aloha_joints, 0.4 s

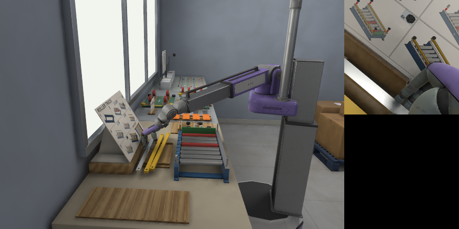R joints -48 78 279 -20 -44 42, 649 618 43, -2 10 -99, 95 30 1, 14, tips 16 34 121, 21 64 123, 4 63 122, -13 61 120, -28 61 108. Torso joints 700. Base. Camera 132 1820 633, 29 -91 -29, -95 -31 1
[-0.831, 1.361, 0.279, -0.345, -0.764, 0.732, 0.15, 0.016, 0.034, 0.121, 0.021, 0.064, 0.123, 0.004, 0.063, 0.122, -0.013, 0.061, 0.120, -0.028, 0.061, 0.108, 0.700, 0.000, 0.000, 0.000]

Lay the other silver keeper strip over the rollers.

[-0.898, 1.435, 0.204, -0.374, -0.858, 0.767, 0.00, 0.019, 0.060, 0.109, 0.020, 0.048, 0.118, 0.005, 0.056, 0.119, -0.012, 0.057, 0.118, -0.028, 0.061, 0.108, 0.700, 0.000, 0.000, 0.000]
